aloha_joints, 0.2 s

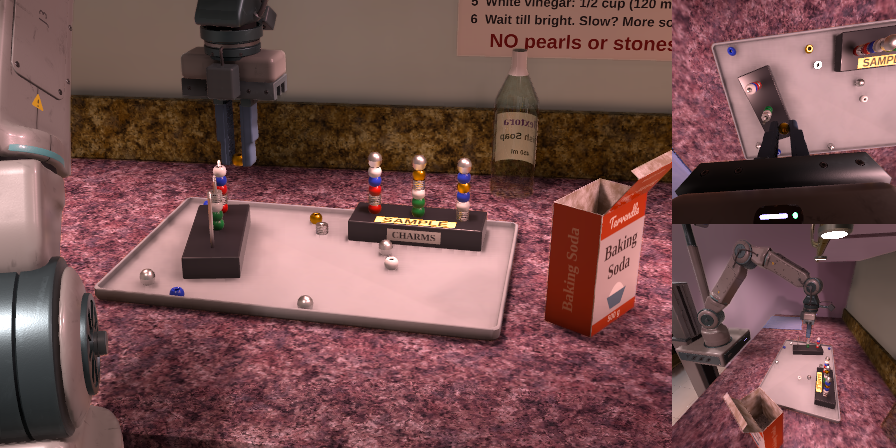R joints -17 34 -28 87 16 63 -8, 614 -19 131, 0 0 -100, -11 -99 0, 15. Torso joints 543. Base. Camera -440 -298 494, 91 14 -39, 15 -99 -1
[-0.295, 0.590, -0.481, 1.523, 0.288, 1.104, -0.133, 0.13, 0.543, 0.000, 0.000, 0.000]

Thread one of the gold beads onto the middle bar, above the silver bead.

[-0.357, 0.595, -0.507, 1.502, 0.305, 1.128, -0.094, 0.10, 0.544, 0.000, 0.000, 0.000]
